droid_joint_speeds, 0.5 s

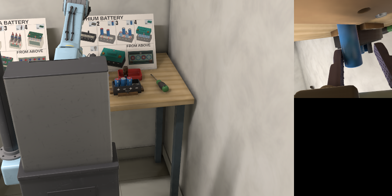R joints 10 62 12 94 -80 96 -43, 504 -141 51, -53 -64 -55, 77 -64 1, 45. Torso joints 558. Camera -1031 -73 835, 85 -16 -50, -18 -98 1

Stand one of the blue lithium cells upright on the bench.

[0.00, 0.00, 0.00, 0.00, 0.00, 0.00, 0.00, 0.85, 0.000]
